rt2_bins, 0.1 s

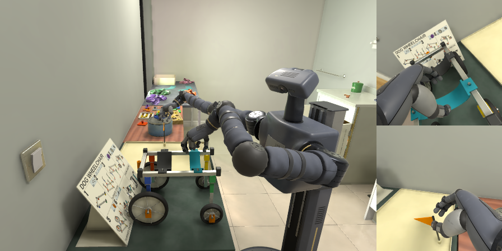R 453 -727 994, 26 59 -76, 95 -30 9, 16, tips 15 31 124, 23 63 126, 6 63 125, -10 40 66, -21 39 60. L 425 -100 1068, -2 -17 -98, -98 19 -1, 58, tips 15 -10 125, 24 -83 125, 7 -83 125, -10 -40 66, -21 -39 59. Base. Camera 697 804 1523, -24 -91 -35, -97 25 1

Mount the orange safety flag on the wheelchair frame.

0 128 128 128 128 128 128 212 128 128 128 128 128 128 128 128 128 128 128 128 128 128 128 128 128 128 128 128 128 99 128 128 128 128 128 128 128 128 128 128 128 128 128 128 128 128 128 128
